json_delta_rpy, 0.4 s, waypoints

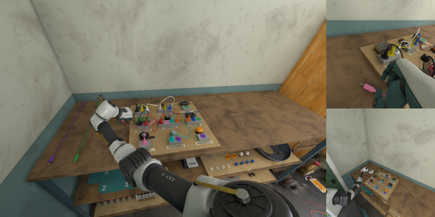R 697 -279 24, 36 0 -93, 6 -100 2, 12, tips 17 28 107, 17 66 108, 6 43 74, -10 40 66, -21 39 60. Base. Head -41 34. Camera 92 -61 561, 59 -54 -60, -65 -76 4

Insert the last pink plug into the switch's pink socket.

{"arm": {"position": {"x": 18.1, "y": 6.4, "z": -18.1}, "rotation": {"roll": 1.5, "pitch": -1.1, "yaw": -2.7}, "thumb": {"thumb_x": 0.0, "thumb_y": -0.1, "thumb_z": 0.0}, "index": {"index_x": -0.5, "index_y": 0.4, "index_z": -0.3}, "middle": {"middle_x": -0.3, "middle_y": 0.2, "middle_z": -0.4}, "ring": {"ring_x": 0.2, "ring_y": 0.1, "ring_z": 0.4}, "little": {"little_x": 0.2, "little_y": 0.1, "little_z": 0.0}}}
